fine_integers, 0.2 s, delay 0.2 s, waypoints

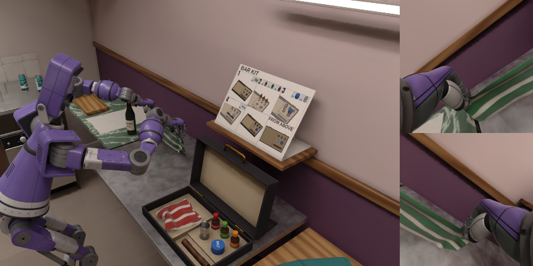R 685 -121 179, 23 0 -97, 97 0 23, 0, tips 14 37 125, 20 50 126, 4 50 125, -13 47 122. L 683 178 179, 23 1 -97, -97 -1 -23, 0, tips 13 -37 124, 17 -51 126, 4 -50 125, -12 -47 122. Base. Camera -170 -1491 1077, 51 71 -48, 81 -59 0
68487,-12109,17937,20953,20965,2472,0,1375,3718,12493,1998,5023,12554,362,4983,12466,-1258,4660,12202,68293,17768,17896,-21075,20898,-2353,0,1277,-3662,12450,1692,-5091,12550,420,-5026,12525,-1244,-4739,12190,0,0,0

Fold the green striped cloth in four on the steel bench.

68683,-12139,18042,20921,20928,2556,0,1767,6204,11508,1927,3537,11931,423,4500,12192,-1258,4655,12202,68500,17782,17917,-21058,20849,-2399,0,1768,-5981,11572,1939,-3702,11988,479,-4451,12238,-1244,-4733,12190,17,-1,1
